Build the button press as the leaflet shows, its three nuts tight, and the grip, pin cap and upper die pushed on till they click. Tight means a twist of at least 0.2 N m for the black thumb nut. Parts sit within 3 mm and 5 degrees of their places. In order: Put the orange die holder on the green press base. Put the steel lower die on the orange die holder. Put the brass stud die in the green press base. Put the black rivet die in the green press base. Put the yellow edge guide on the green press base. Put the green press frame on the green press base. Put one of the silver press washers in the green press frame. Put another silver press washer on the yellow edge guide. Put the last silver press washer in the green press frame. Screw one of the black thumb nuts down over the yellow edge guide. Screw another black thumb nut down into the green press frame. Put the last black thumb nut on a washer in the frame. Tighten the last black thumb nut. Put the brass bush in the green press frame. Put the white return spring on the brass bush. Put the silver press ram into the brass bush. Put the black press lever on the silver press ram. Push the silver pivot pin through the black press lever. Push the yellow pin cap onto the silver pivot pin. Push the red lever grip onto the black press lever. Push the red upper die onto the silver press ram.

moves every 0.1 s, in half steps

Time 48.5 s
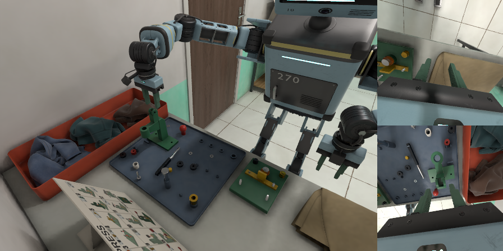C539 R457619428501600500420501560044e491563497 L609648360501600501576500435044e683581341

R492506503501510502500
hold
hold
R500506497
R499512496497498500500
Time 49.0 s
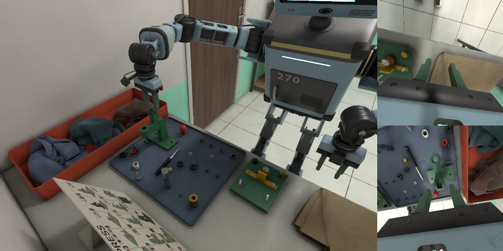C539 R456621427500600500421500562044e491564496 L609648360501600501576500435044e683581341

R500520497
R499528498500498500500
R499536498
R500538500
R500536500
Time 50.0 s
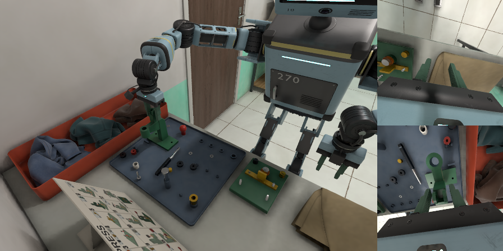C539 R456634427500600500421500561044e490569496 L609648360501600501576500435044e683581341

R500500500500500500460
R500500500500500500460
R500500500500500500460
R500500500500500500471
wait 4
R500492500
R502482499500498500500
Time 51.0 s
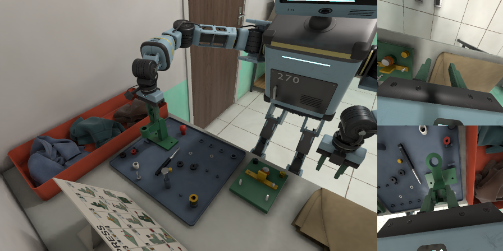C539 R456634427500600500421500561026e490569496 L609648360501600501576500435044e683581341

R506466495500494500500e504482499
R518456488500486500500e505478496
R537456476500470500500e504480489
R551468464500454500500e506482488
R560482460500446500500e503490482
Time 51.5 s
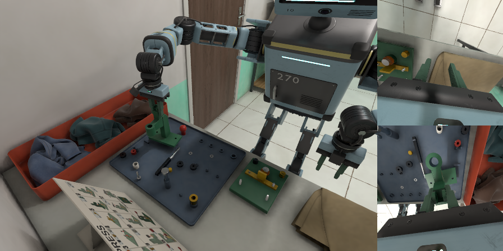C539 R463627422500600500409500541026e490565495 L609648360501600501576500435044e683581341

R564486459500444500500e503494478
R564486459500444500500e504490473
R564488459500444497500e506490472
R563490460502444499500e505496468
R564488459500444500500e507492464
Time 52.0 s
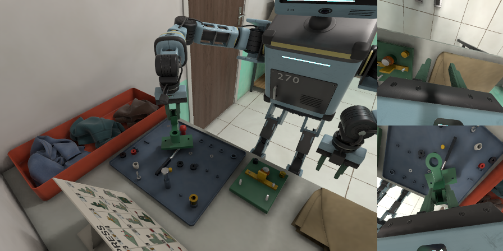C539 R481625411501600499401501487026e492564488 L609648360501600501576500435044e683581341

R566488458500444500500e510488461
R566486458502444499500
R563486457501442502500
R563488460501444502500
R563488460500446500500
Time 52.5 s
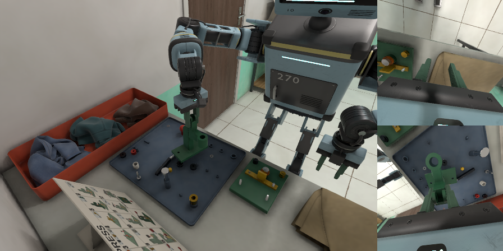C539 R499623399500600500423500437026e495562476 L609648360501600501576500435044e683581341

R563488460502444499500
R563488460500444500500
R562488459501446502500e523494451
R563486457501444502500e527490448
R564488459501442502500e528494449
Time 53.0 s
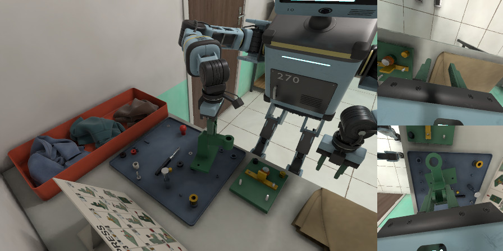C539 R517621388501600500467500406026e501562463 L609648360501600501576500435044e683581342

R564490459500442500500e530496451
R564488459500444500500
R564484459501444502500 L500498500
R563488460501444502500
R564488459500444500500
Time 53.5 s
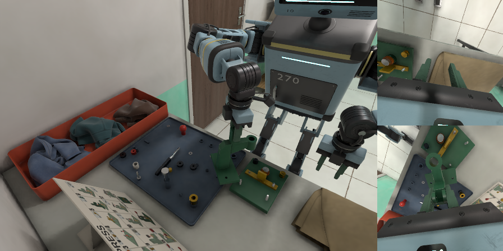C539 R534620377500600501522501402026e510562449 L609648360501600501576500435044e683582341

R564488459500442500500
R564488459498442501500
R564490459498444501500
R555494464501452502500
R542500472501462502500e539500469
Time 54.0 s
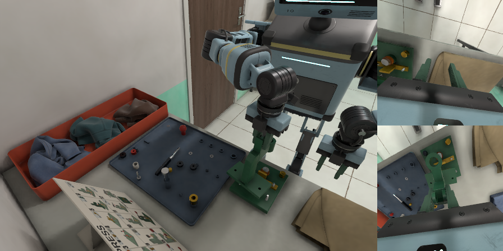C539 R552619365500600501568501427026e522564436 L609648360501600501576500435044e683582341

R526504484498478501500e522500485
R511504494498490501500e508504494
R503502500e502504499
Re501494502
hold
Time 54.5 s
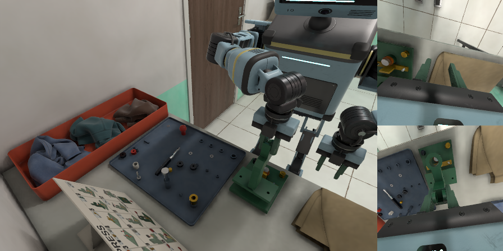C539 R555621363500600501576500435026e525565434 L609649360501600501576500435044e683581341

R500492500
hold
R501494502498498501500
R502494503497498500500
R501494504
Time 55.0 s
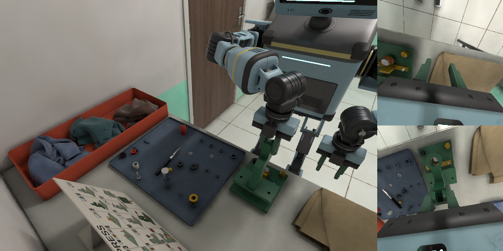C539 R556621363500600500577499436026e525565434 L609649360501600501576500435044e683581341

R501496504
R501500504500498500500
R501502502
R500504500
R500504500
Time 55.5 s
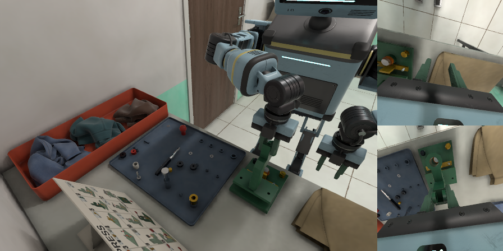C539 R556624364501600500577499436026e524566435 L609649360501600501576500435044e683581341

R501504502
R500502500
R500504500
R500504500
R500504500
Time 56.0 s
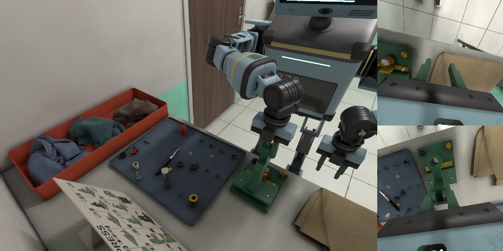C539 R556627364501600500577499436026e524568434 L609649360501600501576500435044e683581341

R500502500
R501502502
R501502502
R500504500498500501500
R500504500
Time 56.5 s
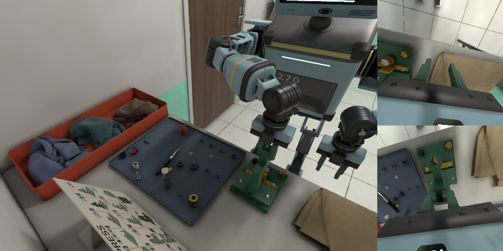C539 R556629364501600500577499436026e524569434 L609649360501600501576500435044e683581341

R500504500
R500502500
R500500500
hold
hold
R500494500
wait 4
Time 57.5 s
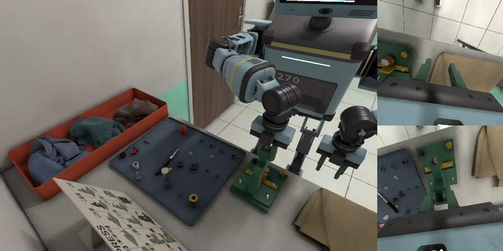C539 R556630364501600500577499436026e523570434 L609649360501600501576500435044e683581341

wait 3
R501500502500500500514
R501500502500500500512
hold
hold
R499500498
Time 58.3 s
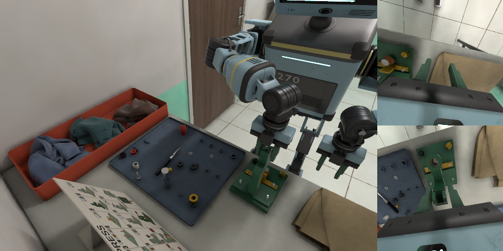C539 R556630364501600500577499436038e523570434 L609648360501600501576500435044e683581341

R499496498
R500488500
R501470502
R501456502
R498448501500502500500
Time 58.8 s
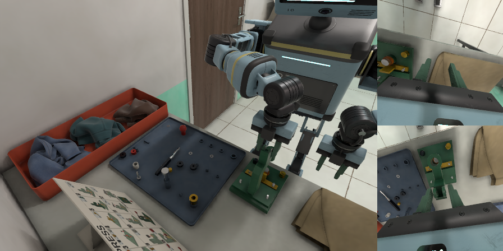C539 R556624364501600500577499436038e524567435 L609648360501600501576500435044e683581341

R493450508500504500500
R479464522500512500500
R464480539500522500488
R448496557500532500500
R435506570500538500500
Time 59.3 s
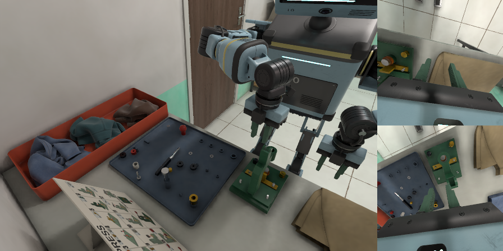C539 R548616372501600499566499425026e516562443 L609649360501600501576500435044e683581341

R431512573500540500500e436494577
R432514575500540500500e443496576
R435514572502540499500e450500576
R435518572502540499500
R434524571500538500500
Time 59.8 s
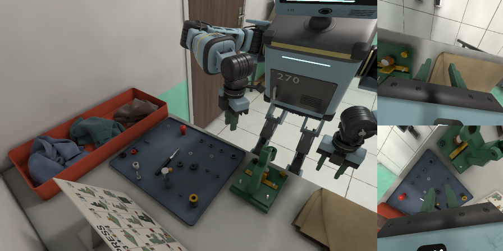C539 R529620392500600499532499405026e500562464 L609649360501600501576500435044e683581341

R434532571500538500500
R435536572500540500500
R435538572500540500500e474518580
R434538571502538499500e480518577
R435538570502538499500e484520577
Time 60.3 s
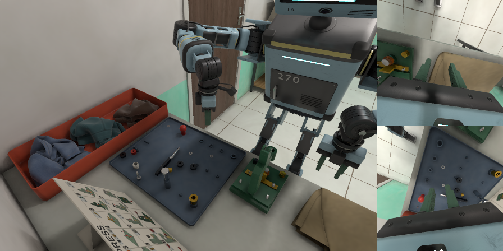C539 R510630412500600499495499400026e491567487 L609648360501600501576500435044e683581341

R435538570501540502500e489520576
R437536568501538502500
R437540568500538500500
R438544570500538500500
R440548566500536500500
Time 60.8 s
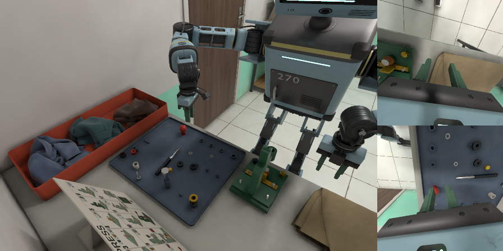C539 R493641431500600499458499409026e489574508 L609648360501600501576500435044e683581341

R442550562500534500500
R445554562500532500500e507518551
R445556562500534500500
R442556562501534502500
R440558563501534502500
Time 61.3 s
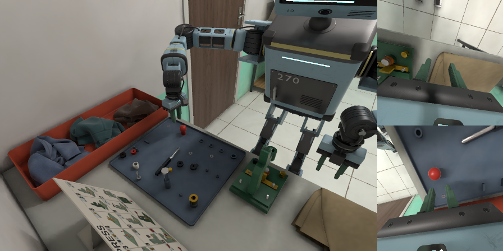C539 R476656448500600500431500428026e491581521 L609648360501600501576500435044e683582341

R445556559500534500500
R453548553498530501500
R464534539498520501500
R479522525500512500500
R490510510500506500500
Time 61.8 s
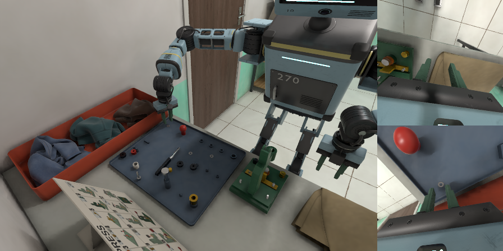C539 R465667461500600499416500446026e492585527 L609648360501600501576500435044e683582341

hold
hold
hold
hold
R500504497
R500510497
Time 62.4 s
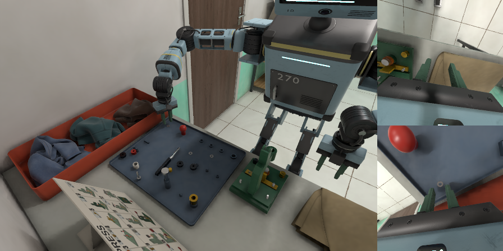C539 R464668461500600499416499446026e492585527 L609648360501600501576500435044e683582341

R499518498502500499500
R497522500
R498520501
R500516500e497496490
R500510500e497496490
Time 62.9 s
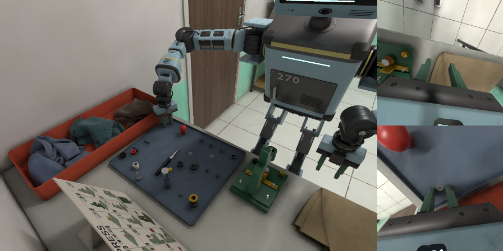C539 R464673461500600500416500446026e492585525 L609648360501600501576500435044e683581341

R499504498
hold
hold
hold
R500500500501502502474
hold
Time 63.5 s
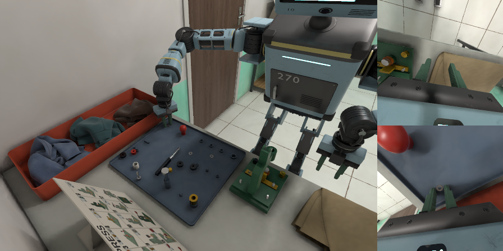C539 R464673461500600500415500447015e492585524 L609649360501600501576500435044e683581341

R500500500500500500500
hold
hold
hold
R500494500
R502484499
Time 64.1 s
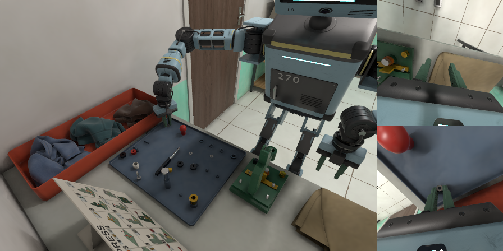C539 R464672461500600500415500447014e492585525 L609648360501600501576500435044e683581341

R505468493
R515458483
R528456462499502498500
R543458445499504498500
R552460433499504498500
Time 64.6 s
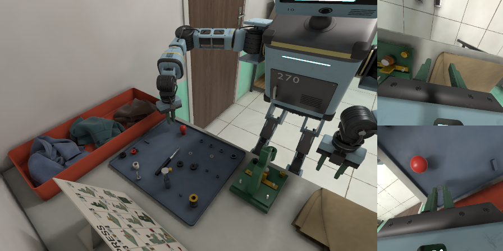C539 R472661451500600499414500449014e491583523 L609648360501600501576500435044e683581341

R555460428499506498500
R558464425498506497500e489480448
R561472426499504496500
R561482423498504497500
R563492419498506497500
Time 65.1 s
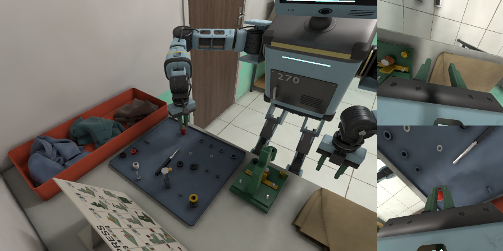C539 R489654430503600498412502453014e489579508 L609648360501600501576500435044e683581341

R563498419498506497500
R565500418498506497500e502490416
R566500416e507492415
R564498416497504500500e511500417
R563502419498506497500e515502419
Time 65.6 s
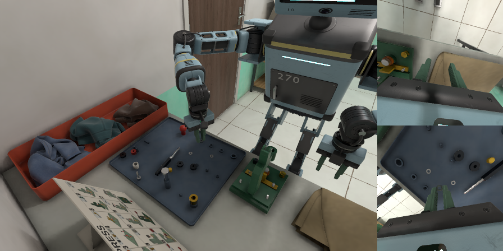C539 R507654408505600496410503457014e490578485 L609649360501600501576500435044e683581341

R563500419498506497500
R564500420498506497500
R563502422496506498500
R562508420496504498500
R562512420498504497500
